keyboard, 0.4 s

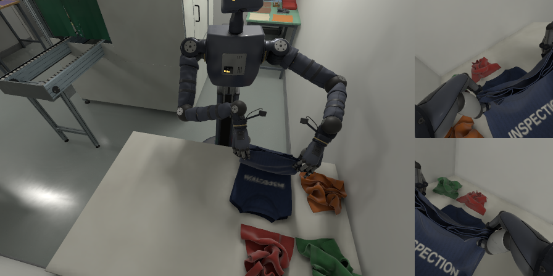R 182 749 548, 27 96 -9, -17 -5 -98, 2, tips 17 36 125, 21 54 127, 4 52 126, -12 45 121, -28 49 109. L 387 749 489, -28 96 7, 39 5 92, 2, tips 14 -33 125, 21 -50 126, 6 -51 126, -12 -46 121, -28 -88 109. Base. Camera 1767, -1 75 66, 100 1 0

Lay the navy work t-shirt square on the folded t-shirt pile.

R> a6 f18 s20 i3 l1 x2 L> a6 f18 s21 i3 l1 x2
